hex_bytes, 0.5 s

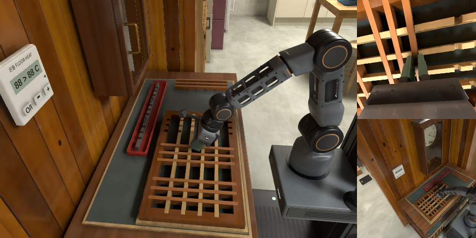R 44 657 704, -42 91 4, 11 0 99, 11. Camera 1488, -2 61 80, 100 3 0

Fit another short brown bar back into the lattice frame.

8117FE7EC7FC8157FFFFF
